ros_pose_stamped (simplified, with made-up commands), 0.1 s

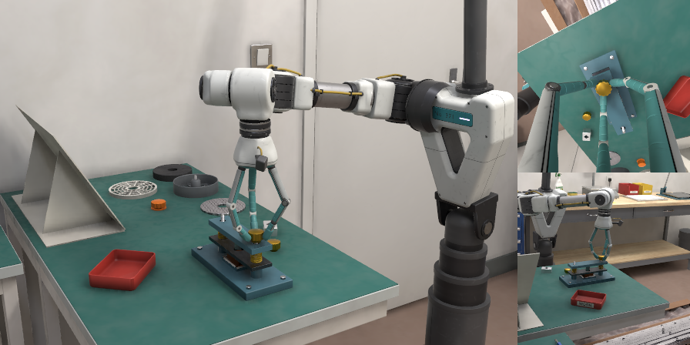R 672 -5 112, 0 0 -100, 55 -83 0, 27, tips 0 -20 199, 17 10 199, -17 9 199. Camera 1344 970 607, -55 -78 -30, -82 57 -1
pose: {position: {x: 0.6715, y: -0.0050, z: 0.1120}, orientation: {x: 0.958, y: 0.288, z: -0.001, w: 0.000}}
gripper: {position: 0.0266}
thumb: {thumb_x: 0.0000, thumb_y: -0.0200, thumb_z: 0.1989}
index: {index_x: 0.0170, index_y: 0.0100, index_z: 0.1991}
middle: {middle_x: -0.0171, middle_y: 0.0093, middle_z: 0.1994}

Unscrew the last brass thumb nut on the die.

pose: {position: {x: 0.6710, y: -0.0050, z: 0.1126}, orientation: {x: 0.817, y: 0.577, z: -0.001, w: 0.000}}
gripper: {position: 0.0120}
thumb: {thumb_x: 0.0000, thumb_y: -0.0090, thumb_z: 0.1959}
index: {index_x: 0.0048, index_y: -0.0006, index_z: 0.1942}
middle: {middle_x: -0.0021, middle_y: 0.0013, middle_z: 0.1943}
